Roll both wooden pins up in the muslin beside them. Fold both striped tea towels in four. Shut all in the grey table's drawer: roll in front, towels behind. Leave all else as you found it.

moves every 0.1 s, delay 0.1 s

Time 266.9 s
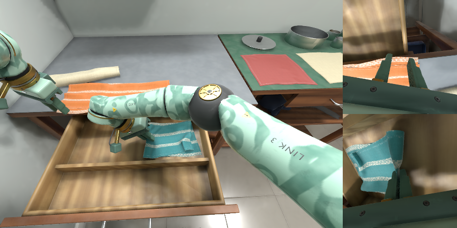C552 R482620312550586502414550496003e521550294 L409588323500600509405498530032e372545257 E497552

hold
hold
R499498499500500501500
R497497499500500502500
R494496499500500503500
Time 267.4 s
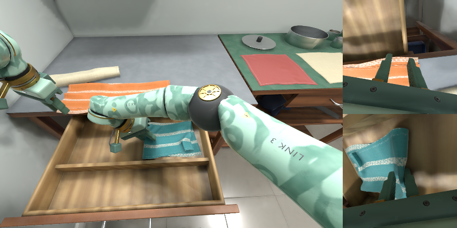C552 R481620312550587502413550496018e521550294 L409588323500600509405498530032e372545257 E497552

R491495499500500504500
R488494499500500505500e499502499
R487494499500500505500e500503499
R487494499499500506500e500501500
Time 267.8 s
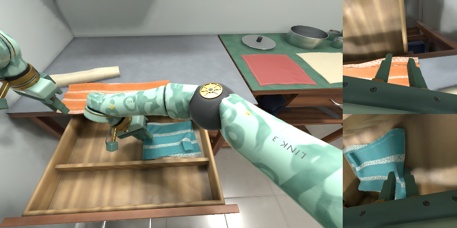C552 R478618312545589502411545496018e521550294 L409588323500600509405498530032e372545257 E497552

R486493499499500507500e501499501
R487492500500500508500e504498502
R490491499500500508500e507497505
R494489499500500508500e513493508
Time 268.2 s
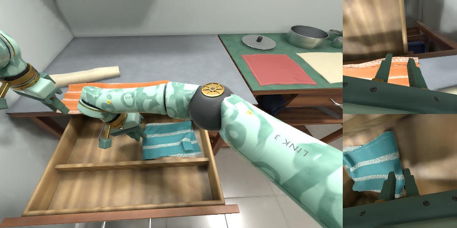C552 R472615312536593501407536495018e521550294 L409588323500600509405498530032e372545257 E497552

R499486498500500509500e520492512
R503482497500500510500
R506479495499500510500
R507480495499500509500
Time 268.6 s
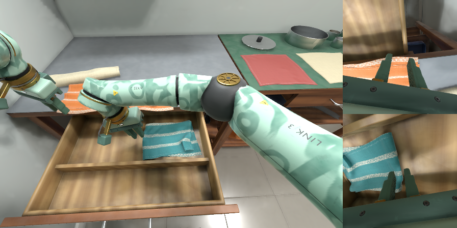C552 R471610311524597501403524495018e529547299 L409588323500600509405498530032e372545257 E497552

R506484496499500507500
R504490497
R502496498500500501500
R500499499
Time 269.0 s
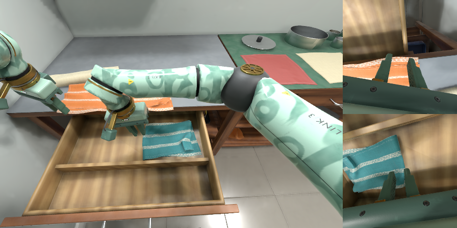C552 R473603310514599501401514495018e538545302 L409588323500600509405498530032e372545257 E497552

hold
hold
R505501499500500501500
R511503498500500503500
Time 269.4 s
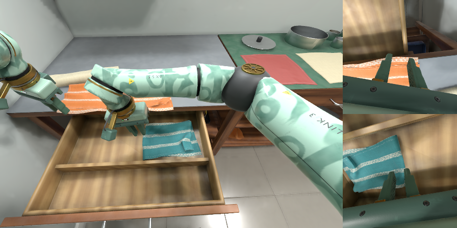C552 R473603310514599501401514495018e538545302 L409588323500600509405498530032e372545257 E497552

R519506497499500505500
R525508496499500506500
R530510496500500506500
R532510495500500506500e543518501
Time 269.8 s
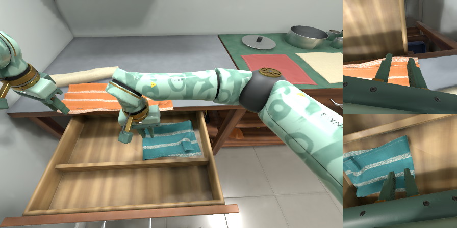C552 R482606309506600500400506495018e549549304 L409588323500600509405498530032e372545257 E497552

R530511495499500505500
R526511496499500503500
R521512496
R518512496500500500500
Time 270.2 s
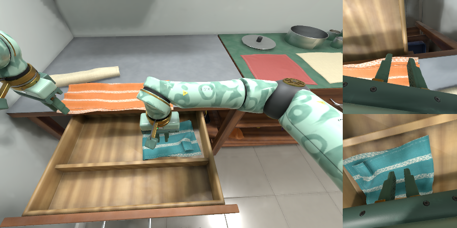C552 R493610307500600500400500495018e565555304 L409588323500600509405498530032e372545257 E497552

R515513497
R513514497
R512514497
R512513498
